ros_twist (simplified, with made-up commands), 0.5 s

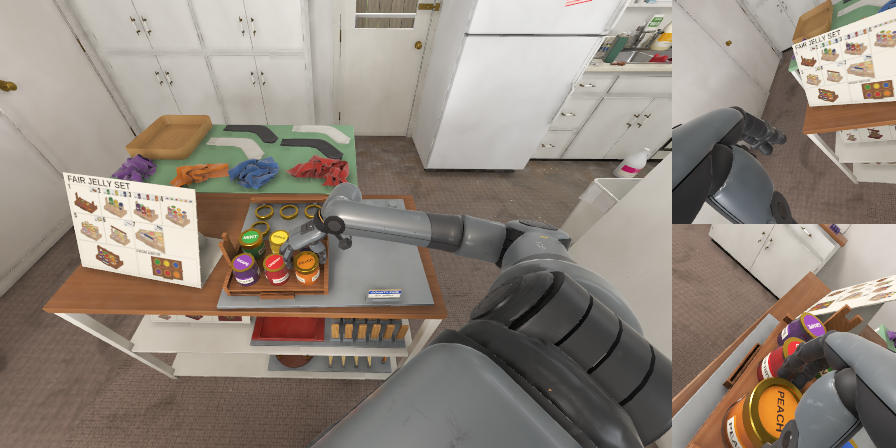R 502 -213 120, 0 -1 -100, 53 85 -1, 71, tips 17 3 123, 28 90 125, 6 90 124, -13 40 66. L 416 421 445, 0 0 -100, -100 0 0, 96, tips 17 13 122, 29 -106 123, 6 -107 125, -18 -107 121. Base. Head -35 46. Camera 116 -46 693, 57 -40 -72, -57 -82 0

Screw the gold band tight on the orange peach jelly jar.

right_twist: {linear: {x: 0.001, y: 0.000, z: -0.002}, angular: {x: 0.00, y: 0.01, z: -0.23}}
right_gripper: {position: 0.049}
right_thumb: {thumb_x: 0.003, thumb_y: 0.042, thumb_z: -0.002}
right_index: {index_x: -0.002, index_y: -0.021, index_z: 0.000}
right_middle: {middle_x: 0.000, middle_y: -0.022, middle_z: -0.002}
right_ring: {ring_x: 0.000, ring_y: 0.000, ring_z: -0.004}
left_twist: {linear: {x: 0.000, y: 0.000, z: 0.000}, angular: {x: 0.00, y: 0.00, z: 0.00}}
left_gripper: {position: 0.096}
left_thumb: {thumb_x: 0.000, thumb_y: 0.000, thumb_z: 0.000}
left_index: {index_x: 0.000, index_y: 0.000, index_z: 0.000}
left_middle: {middle_x: 0.000, middle_y: 0.000, middle_z: 0.000}
left_ring: {ring_x: 0.000, ring_y: 0.000, ring_z: 0.000}
cmd_vel: {linear: {x: 0.000, y: 0.000}, angular: {z: 0.000}}
head: {pan: 0.00, tilt: 0.00}
